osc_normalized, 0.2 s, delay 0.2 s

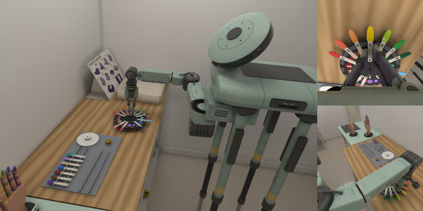R 642 -363 57, -1 4 -100, -99 -15 0, 12. Base. Camera 358 928 853, 7 -86 -50, -99 -12 7

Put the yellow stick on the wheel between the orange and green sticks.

[0.001, 0.002, -0.012, 0.000, 0.000, 0.000, 0.84, 0.000, 0.000, 0.000]
